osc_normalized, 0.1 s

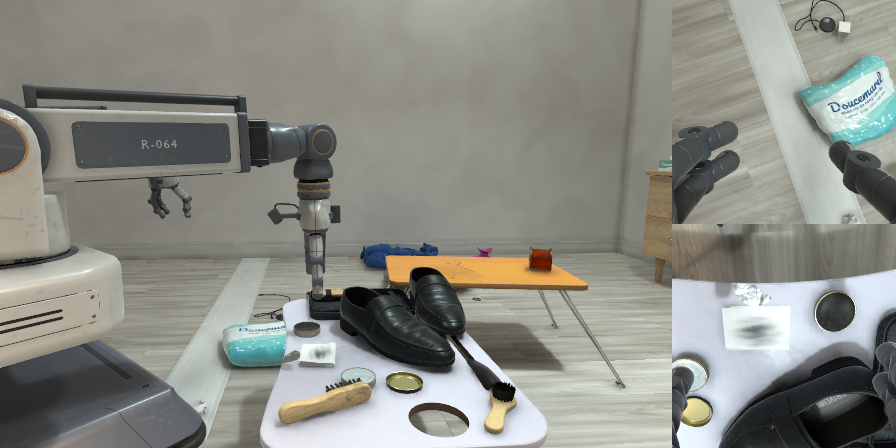R 486 -270 396, 4 0 -100, 70 71 3, 126, tips 0 -74 146, 12 72 147, -12 72 147. L 575 388 457, 39 17 -91, 38 -92 -1, 64, tips 0 41 145, 12 -40 147, -12 -40 146. Camera -79 -808 608, 75 65 -14, 66 -76 0

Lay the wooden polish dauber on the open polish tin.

[-0.011, -0.040, 0.028, -0.001, -0.013, -0.078, -0.69, 0.000, 0.000, 0.000, 0.000, 0.000, 0.000, 0.000, -0.006, 0.001, 0.000, 0.000, 0.000, 0.000, 0.000, 0.000, -0.02, 0.000, 0.000, 0.000, 0.000, 0.000, 0.000, 0.000, 0.000, 0.000]
